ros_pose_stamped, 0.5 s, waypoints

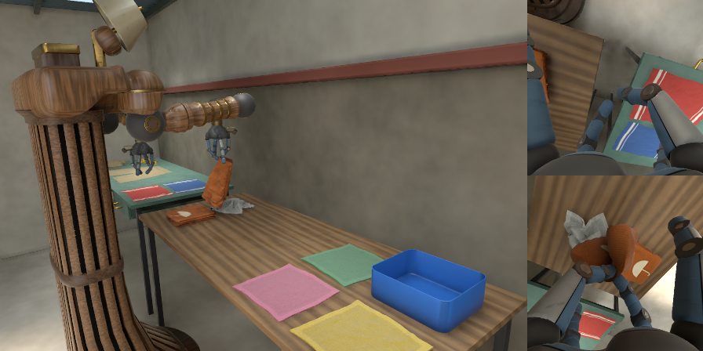R 642 200 334, -1 0 -100, -94 35 1, 0, tips 0 -11 177, 116 0 177, 0 7 174, -116 0 177. L 382 639 239, 0 0 -100, -83 56 0, 16, tips 0 18 179, 146 0 157, 0 -18 179, -146 0 158. Base. Camera -379 -1419 649, 62 75 -22, 77 -64 -4
right_pose: {position: {x: 0.6420, y: 0.2000, z: 0.3338}, orientation: {x: 0.572, y: -0.821, z: -0.003, w: 0.004}}
right_gripper: {position: 0.0000}
right_thumb: {thumb_x: 0.0000, thumb_y: -0.0113, thumb_z: 0.1771}
right_index: {index_x: 0.1159, index_y: -0.0001, index_z: 0.1771}
right_middle: {middle_x: -0.0003, middle_y: 0.0074, middle_z: 0.1744}
right_ring: {ring_x: -0.1157, ring_y: 0.0000, ring_z: 0.1766}
left_pose: {position: {x: 0.3823, y: 0.6390, z: 0.2388}, orientation: {x: -0.472, y: 0.882, z: -0.002, w: 0.001}}
left_gripper: {position: 0.0159}
left_thumb: {thumb_x: 0.0000, thumb_y: 0.0177, thumb_z: 0.1788}
left_index: {index_x: 0.1464, index_y: 0.0000, index_z: 0.1572}
left_middle: {middle_x: 0.0000, middle_y: -0.0178, middle_z: 0.1789}
left_ring: {ring_x: -0.1460, ring_y: 0.0000, ring_z: 0.1575}
base: {forward: 0.0000, left: 0.0000, turn_left: 0.000}

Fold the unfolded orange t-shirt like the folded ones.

right_pose: {position: {x: 0.6590, y: 0.2496, z: 0.3326}, orientation: {x: 0.659, y: -0.752, z: -0.001, w: -0.001}}
right_thumb: {thumb_x: 0.0000, thumb_y: 0.0055, thumb_z: 0.1662}
right_index: {index_x: 0.1159, index_y: -0.0001, index_z: 0.1773}
right_middle: {middle_x: -0.0003, middle_y: -0.0125, middle_z: 0.1604}
right_ring: {ring_x: -0.1158, ring_y: 0.0000, ring_z: 0.1765}
left_pose: {position: {x: 0.3828, y: 0.6394, z: 0.2383}, orientation: {x: -0.471, y: 0.882, z: -0.002, w: 0.001}}
left_gripper: {position: 0.0158}
left_thumb: {thumb_x: 0.0000, thumb_y: 0.0179, thumb_z: 0.1789}
left_index: {index_x: 0.1465, index_y: 0.0000, index_z: 0.1574}
left_middle: {middle_x: 0.0000, middle_y: -0.0177, middle_z: 0.1792}
left_ring: {ring_x: -0.1461, ring_y: 0.0000, ring_z: 0.1573}
